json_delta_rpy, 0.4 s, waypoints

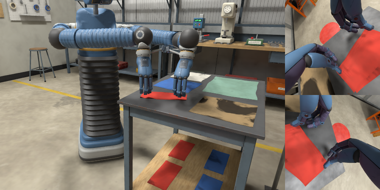R 891 175 852, -33 7 -94, 93 -16 -34, 26, tips 15 21 144, 23 62 142, 6 62 142, -10 62 138. L 953 318 850, -25 19 -95, -76 58 31, 28, tips 15 -20 144, 23 -63 142, 6 -63 142, -10 -64 137. Camera 1753 -80 1141, -91 25 -34, 26 97 2

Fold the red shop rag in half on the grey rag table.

{"right": {"position": {"x": -20.6, "y": -36.5, "z": 46.8}, "rotation": {"roll": -1.7, "pitch": -6.7, "yaw": 4.6}, "grip": 0.29, "thumb": {"thumb_x": 0.0, "thumb_y": -4.9, "thumb_z": 0.0}, "index": {"index_x": 0.0, "index_y": 3.5, "index_z": 0.0}, "middle": {"middle_x": 0.0, "middle_y": 4.8, "middle_z": 0.0}, "ring": {"ring_x": 0.0, "ring_y": 3.9, "ring_z": 0.0}}, "left": {"position": {"x": -13.6, "y": -8.3, "z": 15.3}, "rotation": {"roll": -3.1, "pitch": -3.9, "yaw": -12.3}, "grip": 0.32, "thumb": {"thumb_x": -0.1, "thumb_y": 5.8, "thumb_z": 0.0}, "index": {"index_x": 0.0, "index_y": -4.7, "index_z": 0.0}, "middle": {"middle_x": 0.0, "middle_y": -5.0, "middle_z": 0.0}, "ring": {"ring_x": 0.0, "ring_y": -4.9, "ring_z": 0.0}}}
